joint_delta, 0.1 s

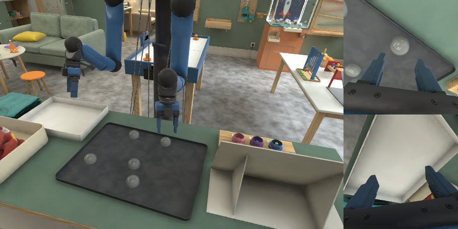R joints -10 5 125 0 -112 35, 478 -146 134, 31 5 -95, 40 90 18, 94. L joints 22 -5 126 -4 -110 17, 389 356 78, 15 13 -98, -65 76 0, 60. Torso joints 665. Base. Camera 994 745 625, -71 -44 -55, -55 84 4

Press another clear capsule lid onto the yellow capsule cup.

L494502478505505499500 B500500500
